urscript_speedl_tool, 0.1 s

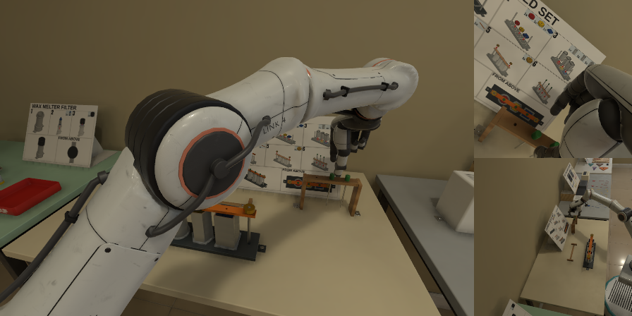R 295 316 590, 1 100 5, 22 -5 97, 38, tips 21 26 177, 22 108 178, 9 62 105, -14 58 93, -30 56 84. Base. Camera 495, -1 44 90, 100 2 0

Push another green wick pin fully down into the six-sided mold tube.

speedl(in_tool([0.000, 0.000, 0.000, 0.00, 0.00, 0.00]), a=5)
rq_move(185)
set_thumb([0.000, 0.000, 0.000])
set_index([0.000, 0.000, 0.000])
set_middle([0.000, 0.000, 0.000])
set_ring([0.000, 0.000, 0.000])
set_little([0.000, 0.000, 0.000])
set_base([0.000, 0.000, 0.00])
